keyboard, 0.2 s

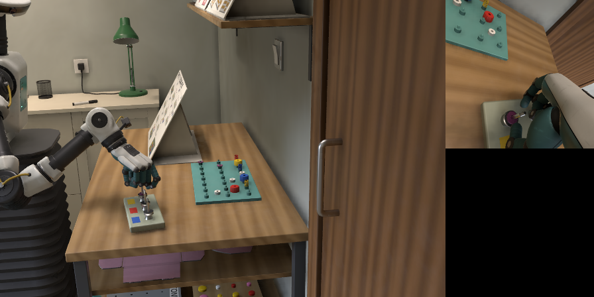R -245 541 1332, 0 100 0, 93 0 -37, 14, tips 18 26 107, 18 67 107, 6 44 68, -10 42 60, -22 41 54. Base. Camera 594, -1 30 95, 100 3 0

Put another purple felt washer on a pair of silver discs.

> d4 r20 w5 q1 thumb 0 0 -1 middle 0 0 3 ring 0 -2 3 little 0 -1 3
